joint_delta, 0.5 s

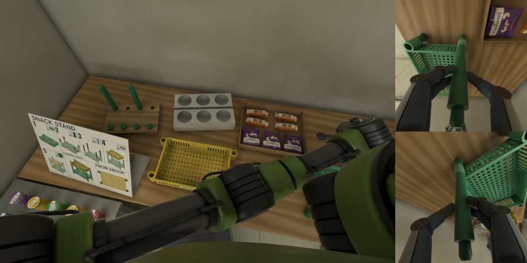R joints 95 50 58 44 -92 153, 148 -853 218, 33 31 -89, -65 76 3, 18, tips 0 -17 145, 12 18 146, -12 17 146. L joints -76 61 38 -22 -64 -119, 276 -541 219, -15 -25 -96, 90 -43 -2, 17, tips 0 16 144, 12 -17 145, -12 -17 145. Torso joints 623. Base. Camera 98 -15 813, 50 -7 -86, -14 -99 0

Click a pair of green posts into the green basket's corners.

R498501452498531472484t500540473i500466482m500469484 L500519425489548524485t500465480i500534480m500533481 T499 B500500500
